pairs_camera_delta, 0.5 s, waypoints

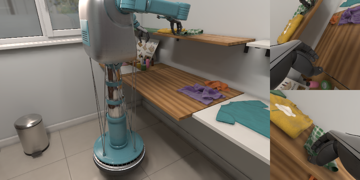R 333 -464 1370, 19 84 51, 82 -42 38, 22, tips 15 29 124, 21 66 126, 4 66 125. L 79 -441 1537, 2 91 41, -100 2 1, 29, tips 15 -25 124, 21 -68 126, 4 -69 125. Base. Camera 1328, -2 -91 -41

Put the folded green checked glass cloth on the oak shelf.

R: position x=+1 y=+5 z=+3 rotation rx=-4.1 ry=-2.5 rz=+5.5 grip=+4 thumb thumb_x=+0 thumb_y=-5 thumb_z=+1 index index_x=+0 index_y=+0 index_z=+0 middle middle_x=+0 middle_y=+0 middle_z=+0 | L: position x=+1 y=+0 z=+1 grip=+1 thumb thumb_x=+0 thumb_y=+0 thumb_z=+0 index index_x=+0 index_y=+0 index_z=+0 middle middle_x=+0 middle_y=+0 middle_z=+0
